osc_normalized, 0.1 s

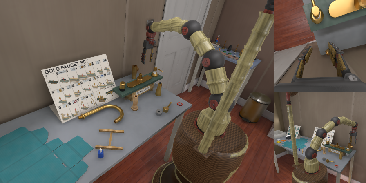R 760 -171 191, 1 0 -100, 21 98 0, 62. Base. Camera -162 857 818, 57 -59 -57, -67 -74 9

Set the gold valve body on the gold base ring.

[0.020, 0.022, -0.002, 0.001, 0.002, -0.014, 0.06, 0.000, 0.000, 0.000]
